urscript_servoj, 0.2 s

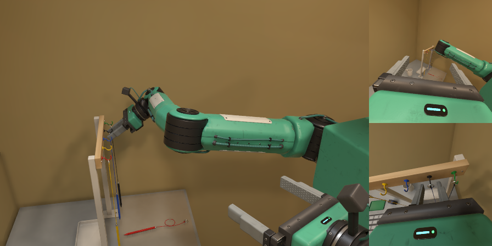R joints 102 3 99 97 135 81 -97, 602 -685 1295, 80 -15 -58, -19 -98 0, 33. L joints 58 29 -16 129 -93 65 7, 467 63 1541, 28 -96 -7, -96 -28 -1, 110. Torso joints 843. Camera 731 417 1895, -31 -83 -46, -94 35 0
servoj([1.7862, 0.0496, 1.7331, 1.6944, 2.3475, 1.4171, -1.7012]) # right
rq_move(178) # right
servoj([1.0135, 0.5119, -0.2754, 2.2572, -1.6187, 1.1418, 0.1269]) # left
rq_move(0) # left
set_torso([0.843])

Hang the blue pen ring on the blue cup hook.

servoj([1.7843, 0.0514, 1.7342, 1.6866, 2.3499, 1.4116, -1.6972]) # right
